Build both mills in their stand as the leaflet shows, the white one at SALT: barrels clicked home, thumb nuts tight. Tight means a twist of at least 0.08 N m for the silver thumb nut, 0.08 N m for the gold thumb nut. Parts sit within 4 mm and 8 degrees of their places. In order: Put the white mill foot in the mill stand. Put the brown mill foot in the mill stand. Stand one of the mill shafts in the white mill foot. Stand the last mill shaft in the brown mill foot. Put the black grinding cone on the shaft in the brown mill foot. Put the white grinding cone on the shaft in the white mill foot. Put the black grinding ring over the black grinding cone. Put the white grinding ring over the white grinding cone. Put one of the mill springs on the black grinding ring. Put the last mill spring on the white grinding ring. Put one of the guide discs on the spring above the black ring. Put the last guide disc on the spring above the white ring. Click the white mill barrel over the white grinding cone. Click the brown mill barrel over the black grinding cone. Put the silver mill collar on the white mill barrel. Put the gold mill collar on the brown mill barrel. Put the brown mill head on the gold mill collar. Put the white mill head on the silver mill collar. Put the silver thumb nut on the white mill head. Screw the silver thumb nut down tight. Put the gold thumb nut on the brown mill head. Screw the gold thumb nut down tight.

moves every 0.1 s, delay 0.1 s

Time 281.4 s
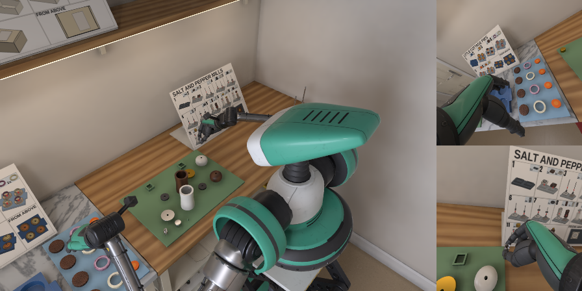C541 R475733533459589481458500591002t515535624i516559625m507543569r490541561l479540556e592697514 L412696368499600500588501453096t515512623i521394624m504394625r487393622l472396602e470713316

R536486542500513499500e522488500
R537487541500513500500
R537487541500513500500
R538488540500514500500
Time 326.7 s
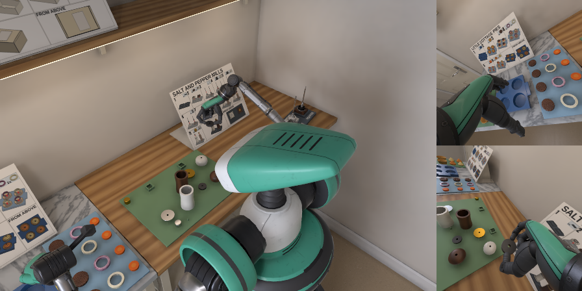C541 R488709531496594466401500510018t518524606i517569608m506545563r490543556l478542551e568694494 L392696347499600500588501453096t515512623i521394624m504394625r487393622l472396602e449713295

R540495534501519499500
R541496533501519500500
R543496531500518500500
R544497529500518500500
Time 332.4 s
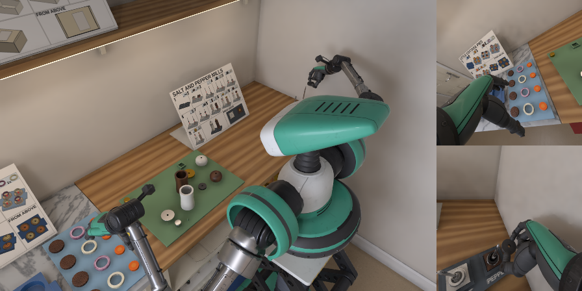C541 R616709617466594496490500600018t518524606i517569608m506545563r490543556l478542551e642674511 L422696378499600500588501453096t515512623i521394624m504394625r487393622l472396602e479713326

R489502499500499500500
R486503499
R487503499500499500500
R491503500
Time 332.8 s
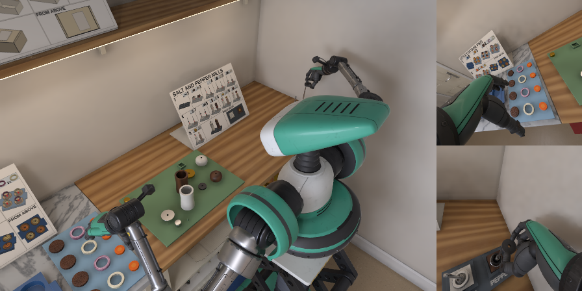C541 R612710617467594496489501599018t518524606i517569608m506545563r490543556l478542551e642674511 L422696378499600500588501453096t515512623i521394624m504394625r487393622l472396602e479713326

R497504500
R500506500
R501508500
R500511500
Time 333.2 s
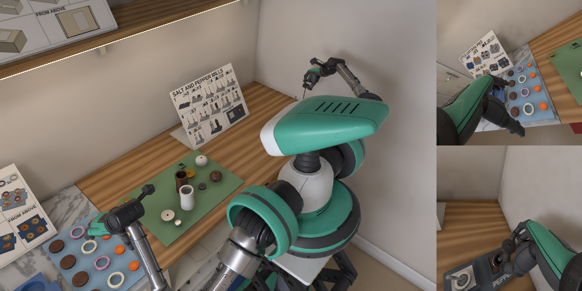C541 R610713616467594496489500599018t518524606i517569608m506545563r490543556l478542551e642675512 L422696378499600500588501453096t515512623i521394624m504394625r487393622l472396602e479713326

R500517500
R500527499
R501536500
R501540500
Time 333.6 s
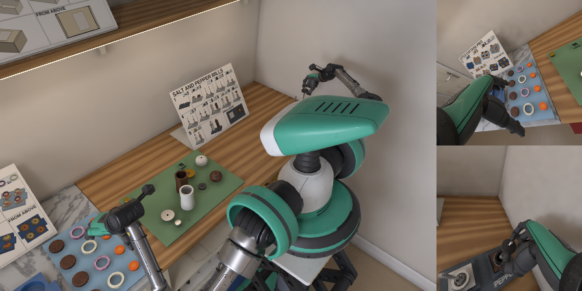C541 R610722616467594496489501599018t518524606i517569608m506545563r490543556l478542551e642675511 L422696378499600500588501453096t515512623i521394624m504394625r487393622l472396602e479713326

R500539500
R500527500t499504499i501493498
R500515500
R500507500
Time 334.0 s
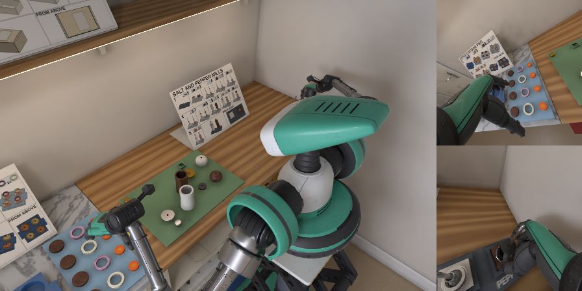C541 R610736617466594496489501599018t518524607i517569608m506545563r490543556l478542551e641679512 L422696378499600500588501453096t515512623i521394624m504394625r487393622l472396602e479713326

R500506499
R500504500
R500502500
Rt500506498i501492497
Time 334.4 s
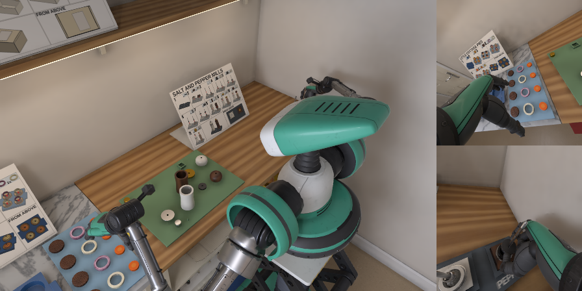C541 R610737616466594496489500599018t517524607i517569608m506545563r490543556l478542551e641680512 L422696378499600500588501453096t515512623i521394624m504394625r487393622l472396602e479713326

Rt500507498
Rt500508497i502490496
Rt500509497
Rt500510496i502488495
Rt501511496
hold
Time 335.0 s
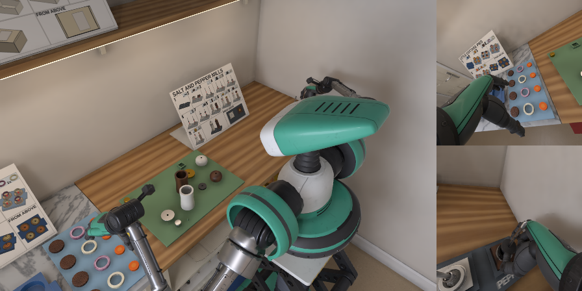C541 R610737616466594496489500599017t517524606i517568608m506545563r490543556l478542551e641680512 L422696378499600500588501453096t515512623i521394624m504394625r487393622l472396602e479713326

hold
hold
Rt500508498i502491497
Rt500503499i501497499
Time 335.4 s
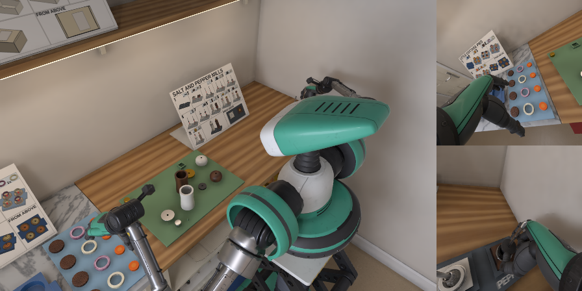C541 R610737616466594496489500599017t518524606i517568608m506545563r490543556l478542551e641680512 L422696378499600500588501453096t515512623i521394624m504394625r487393622l472396602e479713326

Rt500499500i500501500
hold
Rt499497500i499502500
Rt499497500i499502500
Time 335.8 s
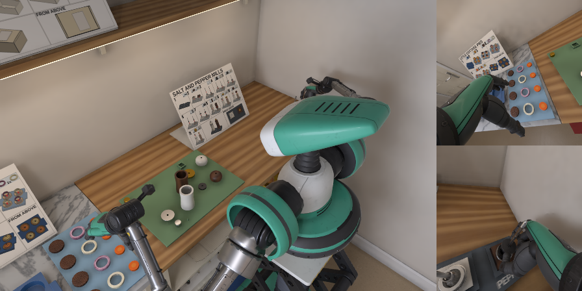C541 R610738616467594496489500599019t518523606i517570608m506545563r490543556l478542551e641680512 L422696378499600500588501453096t515512623i521394624m504394625r487393622l472396602e479713326

Rt499494501i499506500m500500502r500499501l500499501
Rt499495501i499507500m500499506r500499502
Rt499497500m500498507r500498506l501498505
Ri500502500m500499507r500499504l501499504
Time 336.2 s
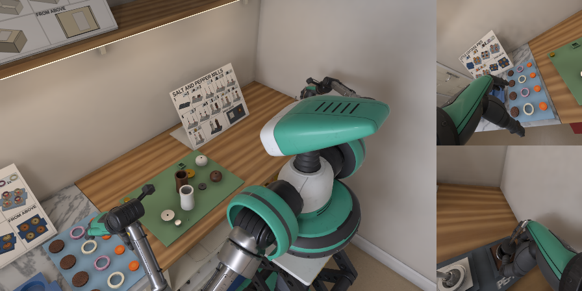C541 R610738616467594496489501599027t517517607i516576608m506544565r490542557l478541552e641680512 L422696378499600500588501453096t515512623i521394624m504394625r487393622l472396602e479713326

R500498500m500500505l501498504
R500488500m500501504r500498503l501499503
R500475500r500498503
R500460500m500500501r500499503l500500502
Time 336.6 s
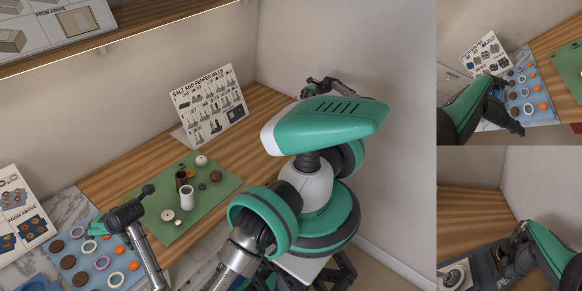C541 R610736616466594496489501599029t516517607i516578608m506543573r490540562l479539557e641679512 L422696378499600500588501453096t515512623i521394624m504394625r487393622l472396602e479713326

R499449499
R496445497500498500500r500501501l500500501
R491446494500496500500r500501501l500500501
R480454486500493500500r500501501
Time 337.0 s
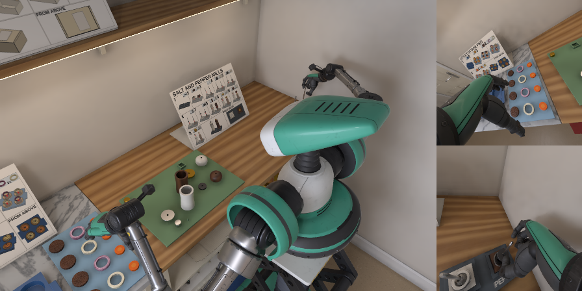C541 R609717616467594496488500599029t516517607i516578608m506544574r490539565l479539559e643674511 L422696378499600500588501453096t515512623i521394624m504394625r487393622l472396602e479713326

R469464479500489500500
R461480473499485500500r500500501
R456495470499483501500
R455505469500483501500
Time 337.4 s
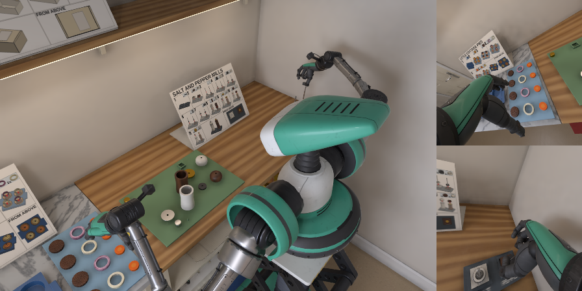C541 R598702608468594491473500596029t516517607i516578608m506544574r490540566l479539559e644670509 L422696378499600500588501453096t515512623i521394624m504394625r487393622l472396602e479713326

R455511469500483501500
R455513468499483501500
R454513468499483501500
R454513469500484500500
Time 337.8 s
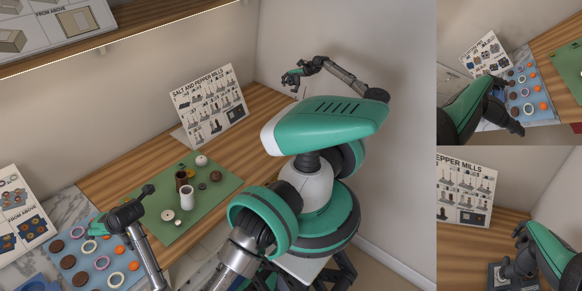C541 R579705594471594483451500587029t516517607i516578608m506544574r490540566l479539559e646668508 L422696378499600500588501453096t515512623i521394624m504394625r487393622l472396602e479713326

R455513468500484500500
R456512467499485501500
R457512467499485501500
R457513466500486501500
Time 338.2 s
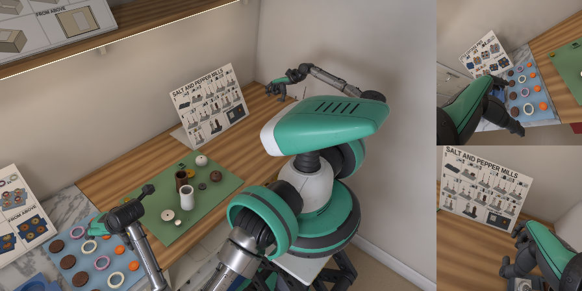C541 R560710580476594477432501573029t516517607i516578608m506544574r490540566l479539559e643672510 L422696378499600500588501453096t515512623i521394624m504394625r487393622l472396602e479713326

R458513465500487500500
R459513464500487500500
R459513463500488501500
R460514462500489501500
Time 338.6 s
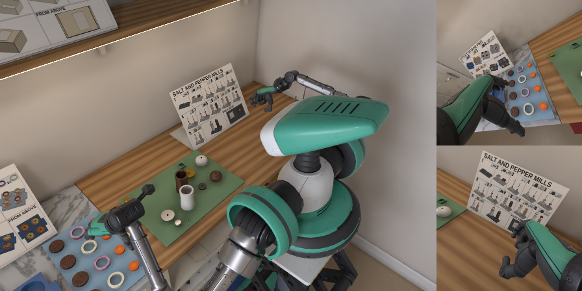C541 R543716565481594472419501558029t516517607i516578608m506544574r490540566l479539559e638681514 L422696378499600500588501453096t515512623i521394624m504394625r487393622l472396602e479713326

R461514462500489500500
R462514461500490500500
R462513460499491500500e479518507
R464514459499492500500e479517506
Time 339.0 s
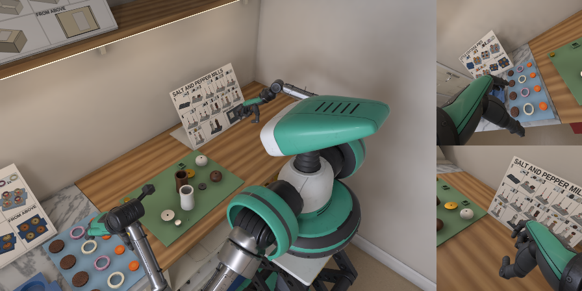C541 R526722549485594470411500545029t516517607i516578608m506544574r490540566l479539559e630691517 L422696378499600500588501453096t515512623i521394624m504394625r487393622l472396602e479713326

R465514459500492501500
R465515458500493501500
R466514457500494500500
R467514457500495500500
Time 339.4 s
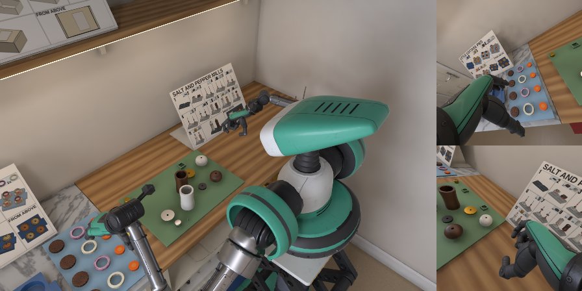C541 R512728531489594468406500534029t516517607i516578608m506544574r490540566l479539559e621699519 L422696378499600500588501453096t515512623i521394624m504394625r487393622l472396602e479713326

R467514456500495501500
R468515456500495501500
R468515456500495500500
R468515457500495500500
